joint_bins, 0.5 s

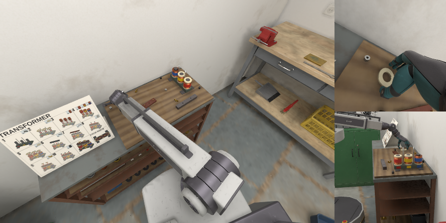R joints -25 78 124 -21 -46 37, 697 262 40, 0 0 -100, 100 -2 0, 67, tips 15 7 122, 21 89 123, 4 88 123, -13 89 119, -28 89 104. Torso joints 689. Base. Camera 22 150 837, 54 -18 -82, -32 -95 0

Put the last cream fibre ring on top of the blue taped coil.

128 124 130 126 131 130 183 128 128 128 128 128 128 128 127 128 128 127 128 128 128 128 128 128 128 128
